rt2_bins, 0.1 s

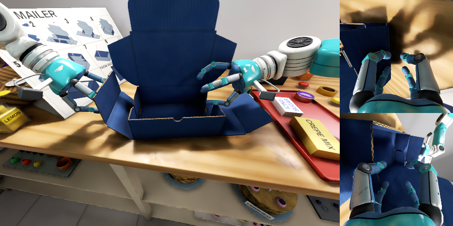R 456 -98 99, -5 92 -38, 61 33 72, 58, tips 0 -36 123, 36 0 124, 0 36 123, -35 0 123. L 428 184 71, 3 -58 -82, -74 54 -41, 34, tips 0 21 124, 24 0 124, 0 -27 123, -27 0 123. Base. Head 0 41. Camera 158 1 273, 75 0 -66, 0 -100 0

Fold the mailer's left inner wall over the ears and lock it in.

0 128 128 128 128 128 128 130 128 129 129 128 128 128 128 128 128 128 128 128 128 122 131 124 128 129 205 128 126 127 127 128 127 128 129 128 129 128 128 128 128 128 128 128
